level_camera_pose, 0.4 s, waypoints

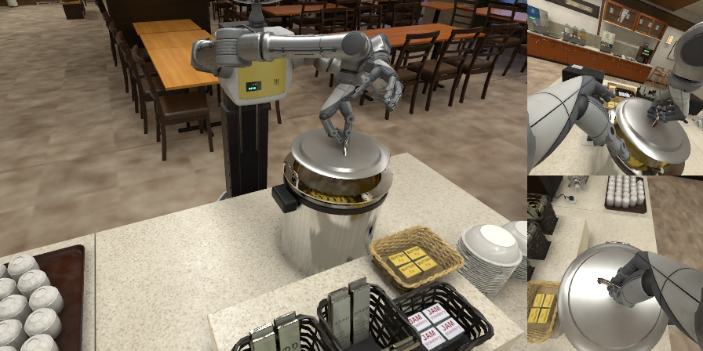R 230 431 769, 43 85 -29, -90 43 -8, 0, tips 19 53 131, 25 60 136, 5 47 131, -11 50 131. L 332 379 936, -57 61 -55, -63 11 77, 104, tips 9 10 133, 25 -112 135, 7 -113 135, -11 -113 131. Camera 857, 0 58 81, 100 -1 0
R558608442543585471410543492000t500500500i500500500m500500500r500500500 L583595484443561445437511577104t500500500i500500500m500500500r500500500

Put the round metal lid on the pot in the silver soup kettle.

R557617442544585470410544492000t503525485i495471485m500498499
